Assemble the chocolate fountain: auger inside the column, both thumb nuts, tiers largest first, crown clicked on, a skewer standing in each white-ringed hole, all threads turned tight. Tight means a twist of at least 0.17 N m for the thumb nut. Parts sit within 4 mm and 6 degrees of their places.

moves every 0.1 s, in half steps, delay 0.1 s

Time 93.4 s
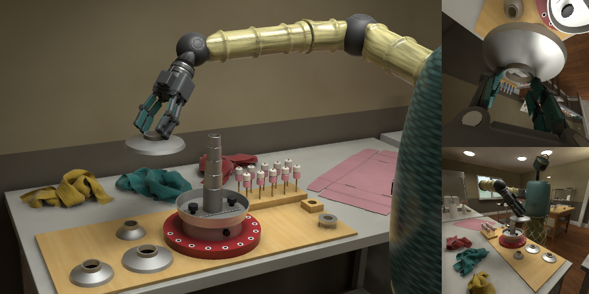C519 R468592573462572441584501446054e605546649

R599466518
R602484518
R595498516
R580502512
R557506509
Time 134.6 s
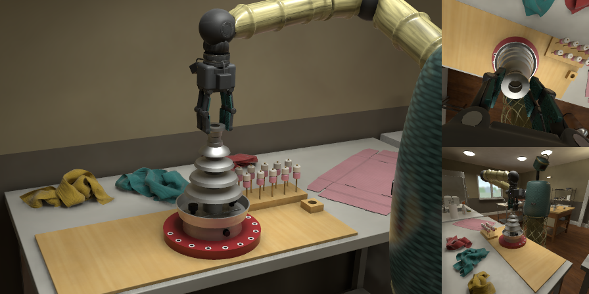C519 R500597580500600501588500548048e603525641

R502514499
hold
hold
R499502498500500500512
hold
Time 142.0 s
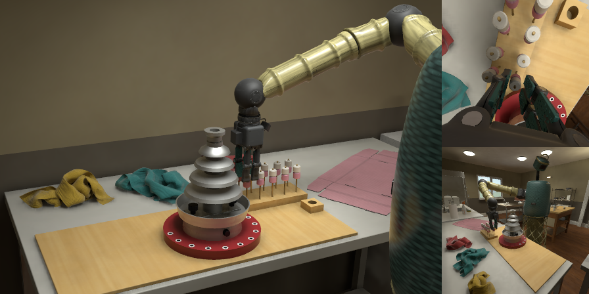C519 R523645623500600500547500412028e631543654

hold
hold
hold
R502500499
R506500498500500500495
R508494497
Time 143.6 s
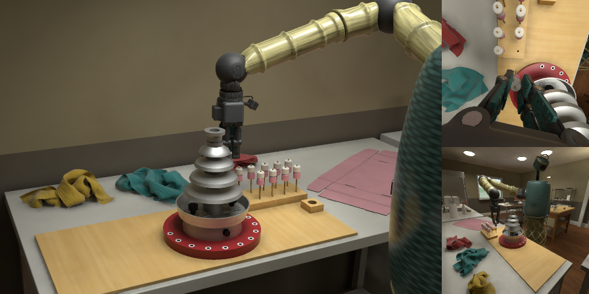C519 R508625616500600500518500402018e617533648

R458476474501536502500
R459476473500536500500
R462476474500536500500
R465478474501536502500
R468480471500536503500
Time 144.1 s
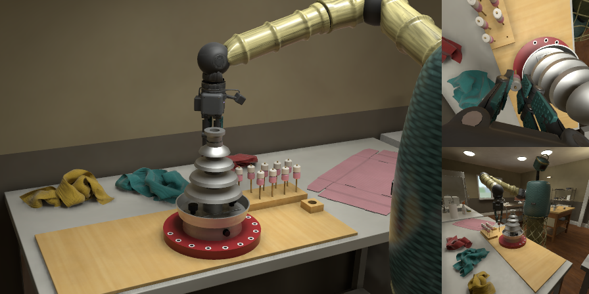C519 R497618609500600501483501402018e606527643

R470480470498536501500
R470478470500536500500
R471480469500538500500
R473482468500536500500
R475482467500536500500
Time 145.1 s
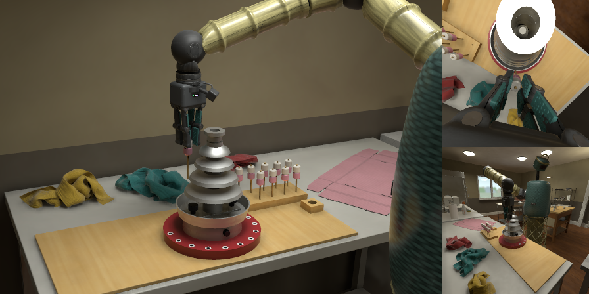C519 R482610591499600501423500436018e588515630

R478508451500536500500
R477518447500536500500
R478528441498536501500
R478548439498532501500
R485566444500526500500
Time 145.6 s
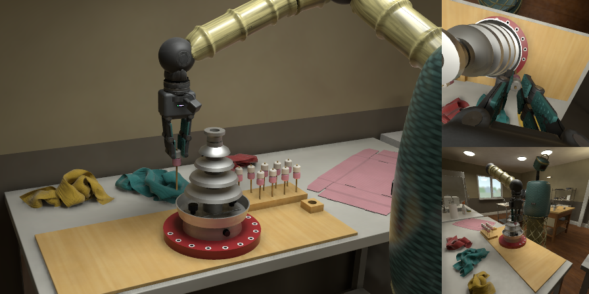C519 R476615576499600501406500466018e576513621

R491570462500516500500e458526484
R495560481501508502500e472528496
R501546494e484522499
R500528497e490516500
R500514497e496508501
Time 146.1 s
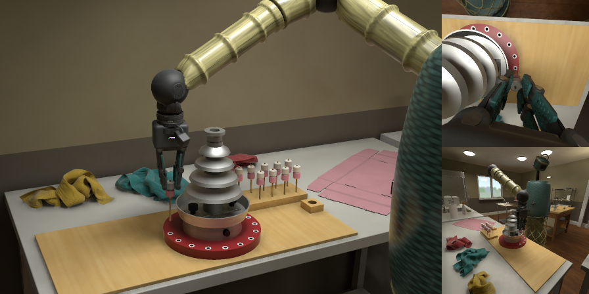C519 R474631569499600501403500477018e569520618

Re499498498
hold
hold
hold
hold
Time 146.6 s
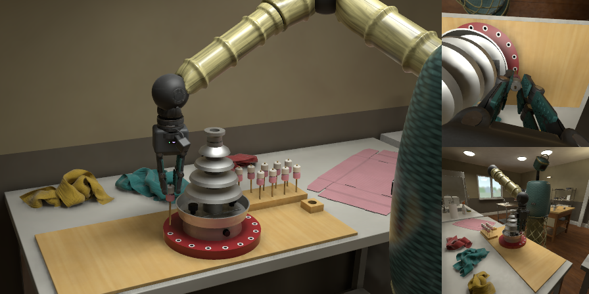C519 R474632569499600501403500477018e569519618

R498510501
R500520503
R500524503
R500522500
R502518499
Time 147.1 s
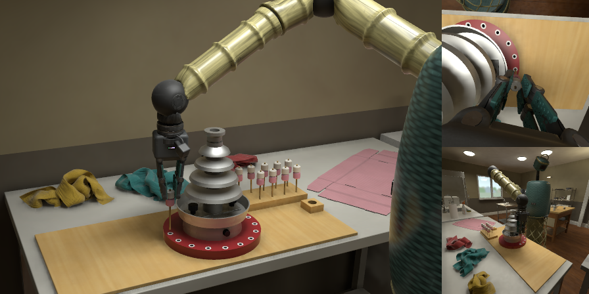C519 R474637570499600501403500477018e567522618

R502516499
R499514498
R499510498
hold
hold
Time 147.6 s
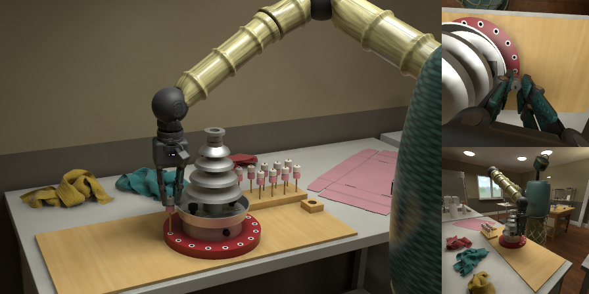C519 R474640569499600501403500477018e566523618

R500500500
hold
hold
hold
R499506496499500498500
R500514493
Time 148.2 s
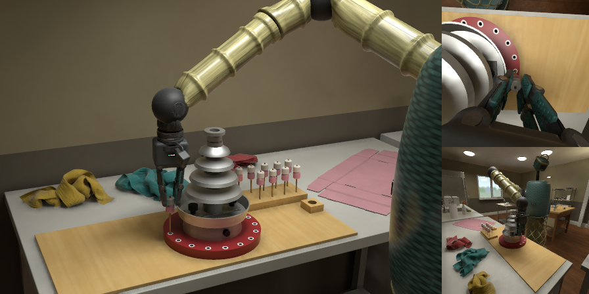C519 R474641569500600501403500477018e566524618

R498518494497500500500
R499514496
R500508497497500500500
R502506499
hold
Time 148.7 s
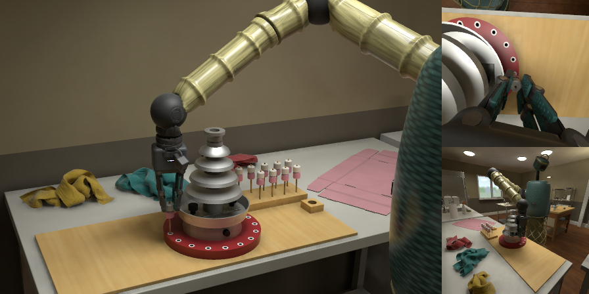C519 R473644568500600499403500477018e565526618

R502504499500500500510
hold
R499504498500500500508
hold
R500494500
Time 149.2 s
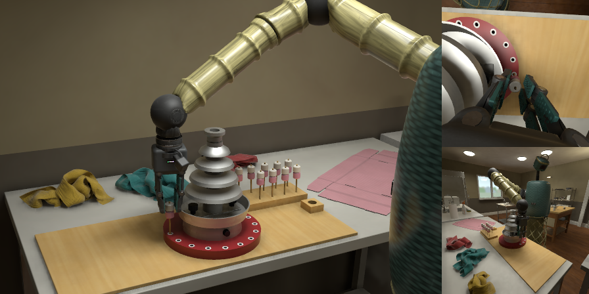C519 R473644568500600499403500477027e564526618

R502476499
R501454502
R503428510500498500500
R506410518500494500500
R511402527499490498500
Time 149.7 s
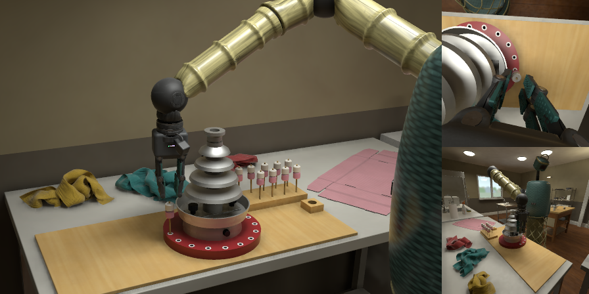C519 R474629570500600500403500475027e571519620

R512402536499486498500
R516406543500480500500
R522418551500476500500
R527444555500470500500
R530472555500466500500
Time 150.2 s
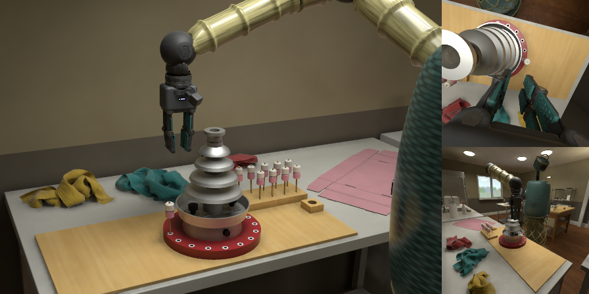C519 R480606583500600499411499455027e586512626

R528492554500464500500
R528502549502462499500
R530510543502462499500
R530514540500464500500
R532520539500464500500
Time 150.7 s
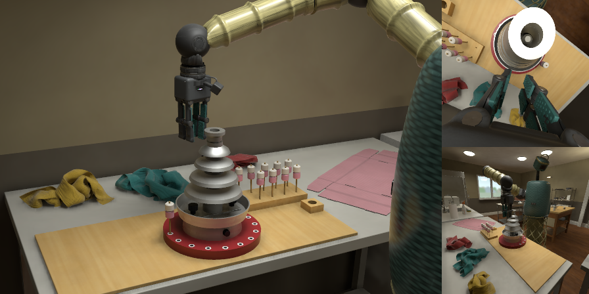C519 R487607596500600499432500427027e597517635

R532522539500464500500e535530529
R532524536500464500500e535532529
R533524533500464500500
R534524532500464500500
R534524532500464500500
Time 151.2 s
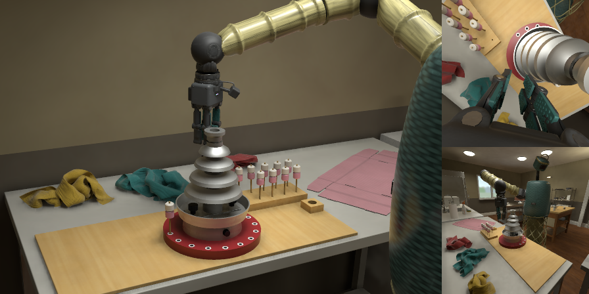C519 R496614607500600499461499408027e607524642

R536524531500464500500
R536524528500464500500
R537524529500464500500
R541524527500464500500
R543524527500464500500
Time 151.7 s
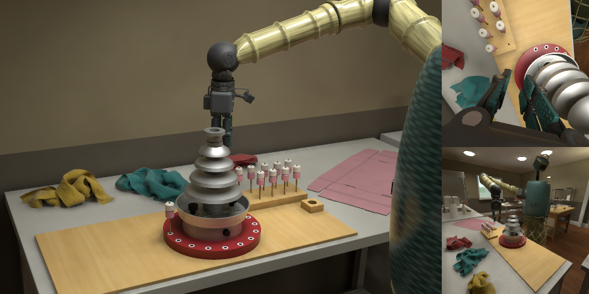C519 R507621615500600499495499400027e618531648

R546526528500464500500
R551530527500464500500
R555530526500464500500
R559532525500464500500
R561532524500468500500
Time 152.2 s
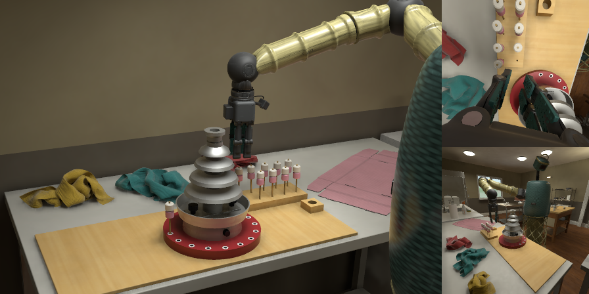C519 R521629623500600499530499405027e633537652

R557530522500472500500
R552526518500478500500e552528508
R538520511502486499500
R525512506502492499500
R511506502500496500500
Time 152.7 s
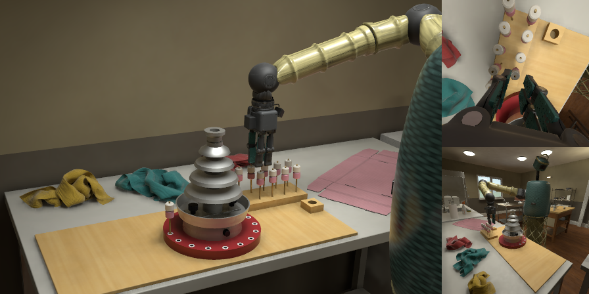C519 R533635628500600500547500412027e645543655

hold
hold
hold
R498512501
R498524504502500499500
R498532501
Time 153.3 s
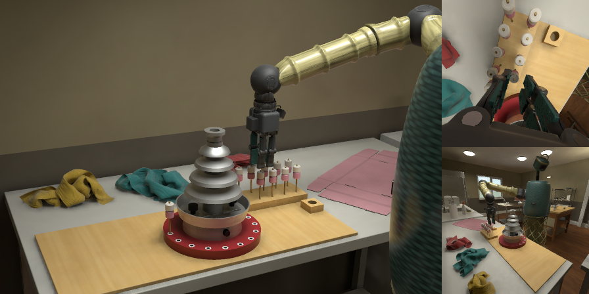C519 R534638628500600500547500412027e645544655

R499532498
R499524498
R500514500
R502508499
hold
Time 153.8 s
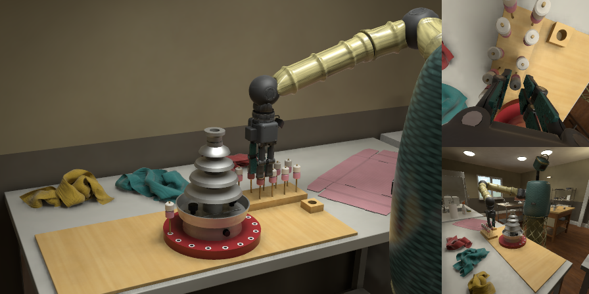C519 R533644629500600500547500412027e643546655

hold
R499498498500500500489
hold
hold
hold
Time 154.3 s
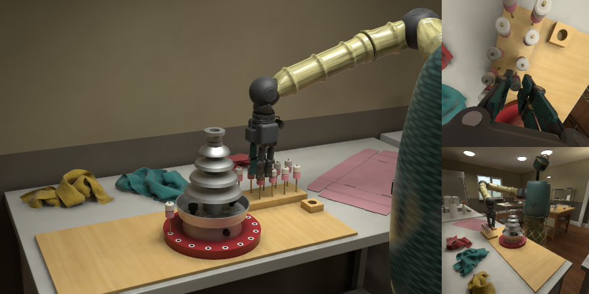C519 R533644629500600500547500412019e643546655

hold
R500500497500500500496
R501496494
R501472494
R499446496
R494442489500504500500
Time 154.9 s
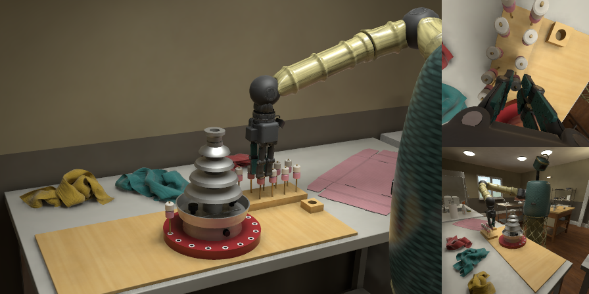C519 R534640628500600500547500412018e645543655

R487454477500508500500
R474458449500518500500e471480495
R467458424499528498500
R474458409499534498500
R480460407500536500500
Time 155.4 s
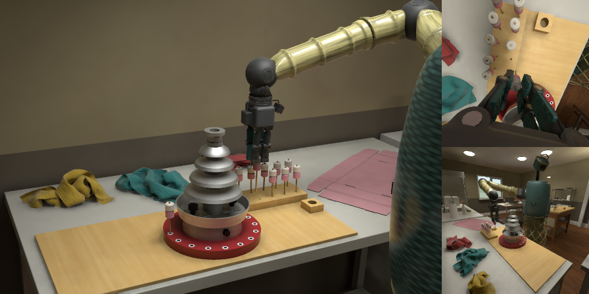C519 R528628615501600500532500405018e637536652

R486464410500538500500
R490470414500538500500
R489476420500538500500
R491478422500538500500
R490480424498538501500e455478481
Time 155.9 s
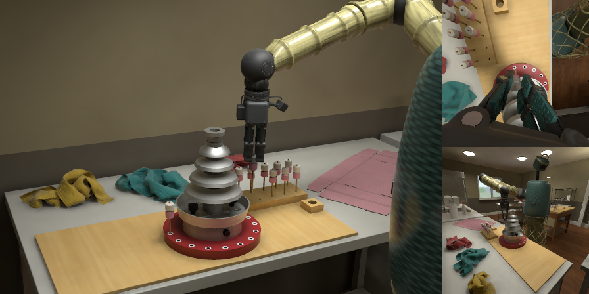C519 R526619592500600501496501400018e624525647

R487482427498538501500
R483484432499538498500
R479484436499538498500
R471486439500538500500
R466486443500538500500
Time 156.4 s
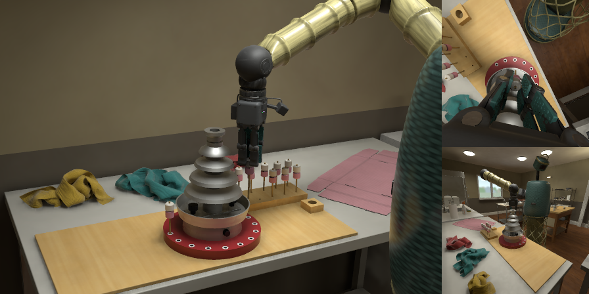C519 R521615573501600500460501408018e610517640

R456484448498538501500
R445484454498538501500
R429490463500536500500e431486462
R414496473500536500500e424494460
R402514487501532502500e420506461
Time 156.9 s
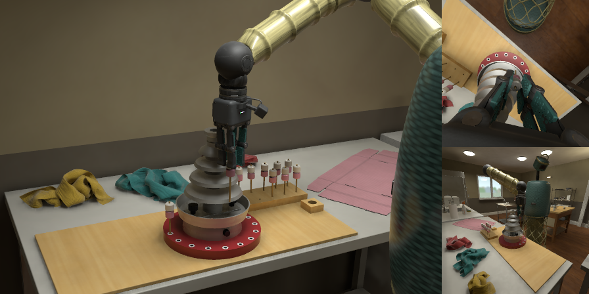C519 R506611560501600500430501428018e591512629

R399532496501526502500
R406548506501518502500
R420558513501512502500
R448564512500508503500
R478562507
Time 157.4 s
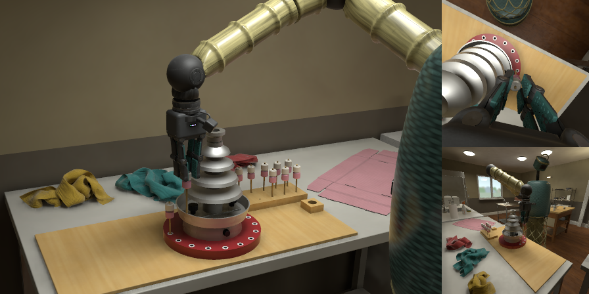C519 R481622560501600500417501444018e572520621

R495548504
R501532502
R502518499
hold
hold
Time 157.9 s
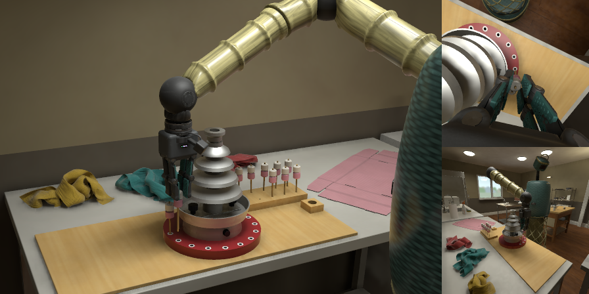C519 R479632560500600500417500444018e570524621

hold
hold
R500508500502500499500
R500518503500500497500
R500522503
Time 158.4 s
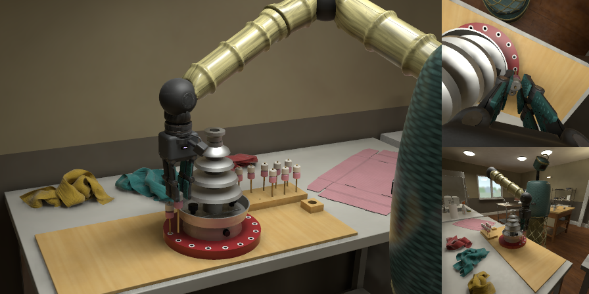C519 R480634561501600500417501444018e569525621

R500522500
R502520499
R502516499
R500512500
R499510498
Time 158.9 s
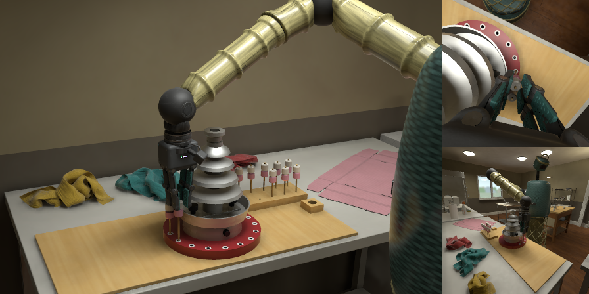C519 R480639561501600500417501444018e567527621

R499506498
hold
hold
R500506497
R502514496
R501516494
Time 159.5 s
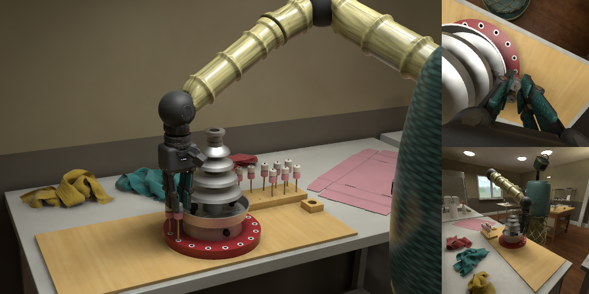C519 R480641560501600500417501444018e566528621

R501514494
R502508496
R502504499498500501500
hold
R500502500500500500510
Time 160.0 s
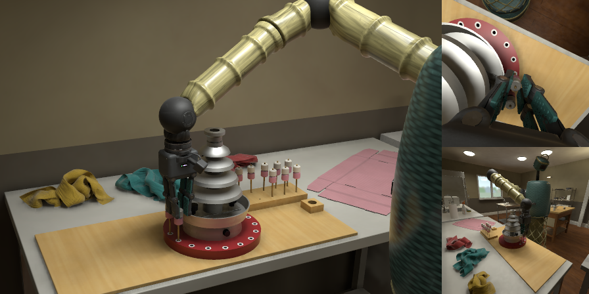C519 R480643560501600500417501444018e566529621

hold
hold
hold
R502496499
R499476498
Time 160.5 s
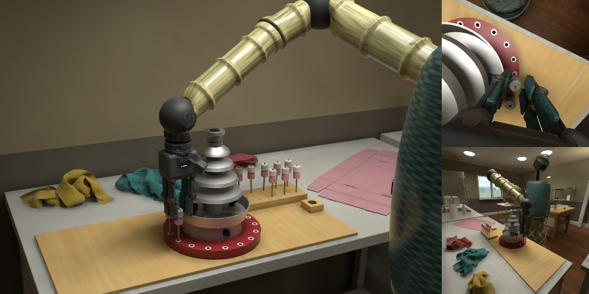C519 R480644560501600500417501444028e566529621

R499452498
R506426498
R518408497500498500500e537458509
R532402493500494500500
R550410492499492498500
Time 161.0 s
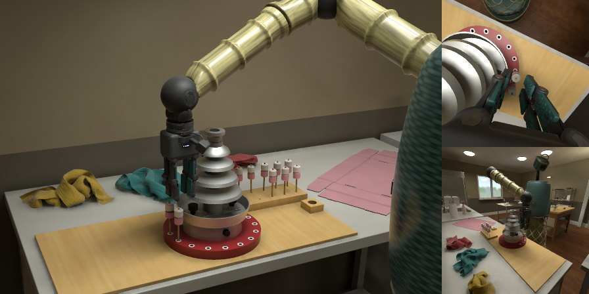C519 R482626559500600500418500443028e574519622

R574434491499488498500
R594462494500482500500
R604486504500474500500
R603500517499468498500
R593510530499466498500
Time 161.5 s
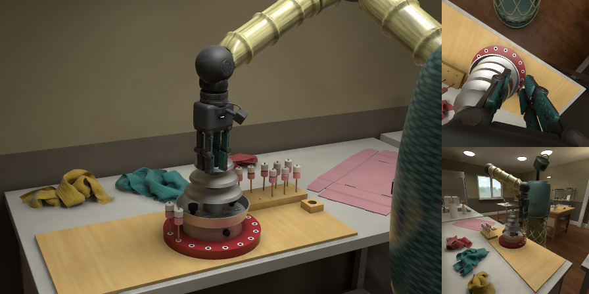C519 R506613559500600500429500429028e595512631

R579514541500464497500e575526546
R564516547500462497500
R553516553499462498500
R542516558500462500500
R535516562502462499500
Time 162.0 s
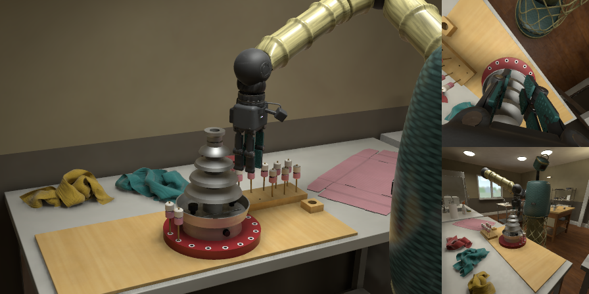C519 R524617572500600500458500409028e615519643

R528516567502462499500
R523516570500464500500
R520516575500464500500e561536524
R518518579502462499500e557538522
R516522581502462499500
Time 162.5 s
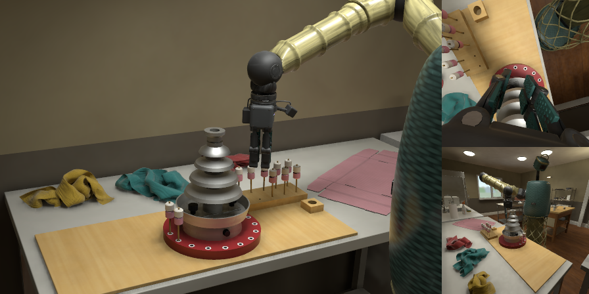C519 R531621592500600500492500400028e632529650

R516524581500464500500
R517528585500464500500
R521532587500462500500
R525532589501464502500
R528530587503468500500
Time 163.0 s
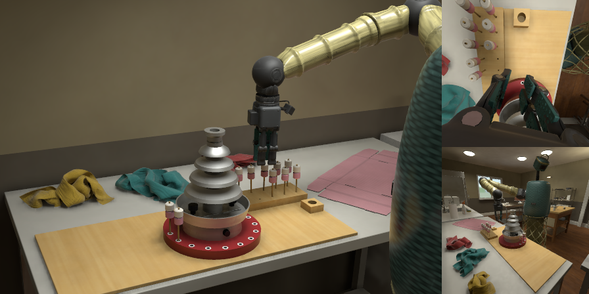C519 R536629616500600499528499404028e646539654

R530528573502474499500
R528522557500480500500e544528504
R522514536501486502500e535524503
R517508522503492500500
R507504510
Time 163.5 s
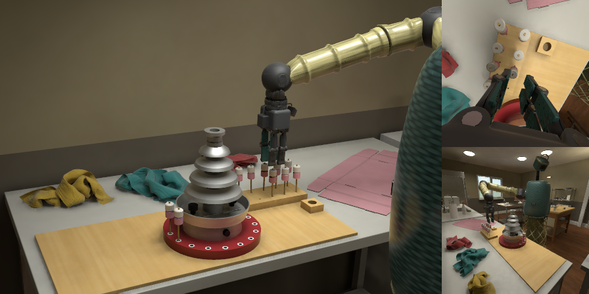C519 R543635632500600499547500411028e657545655

R501500502
hold
hold
R497512500
R496526501
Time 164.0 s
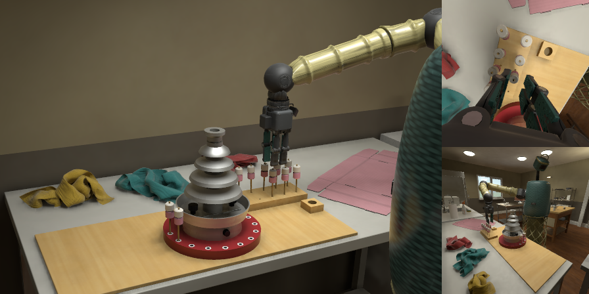C519 R543636633500600500547500412028e657545655

R496532501
R499532498
R502526499
R502516499498500501500
R499506498
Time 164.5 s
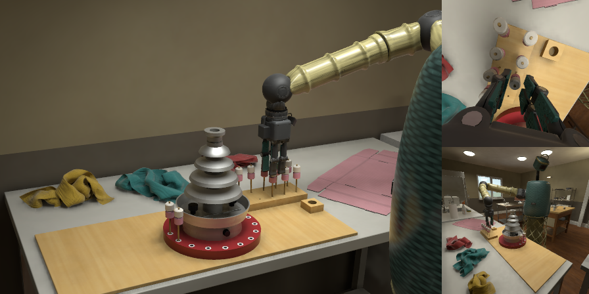C519 R543644634500600500547500412028e654547655

hold
hold
R500498497500500500487
hold
hold
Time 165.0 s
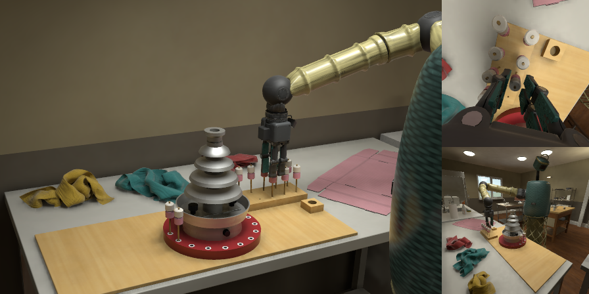C519 R543644633500600499547500412024e655547655

R500500500
hold
R502500496502500499496
R504496495
R502472496
R500446497
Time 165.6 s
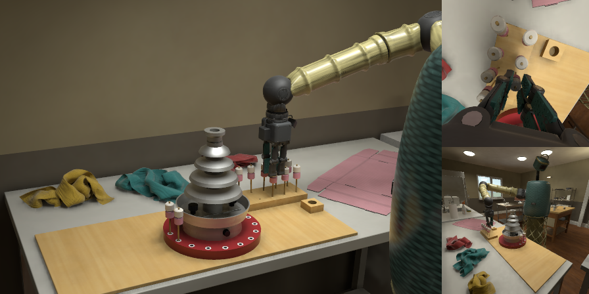C519 R543644633500600500547500412018e655546655

R494444489500502500500
R485458474500506500500
R472466446499514498500
R462470421499520498500e448474497
R462470404500526500500e441472495
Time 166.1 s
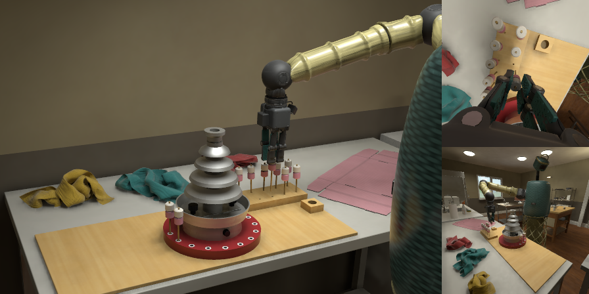C519 R539631625500600500540500408018e649540654

R468470396500530500500
R473468395500534500500
R474470397498536501500
R474472399498536501500
R475474401500538500500
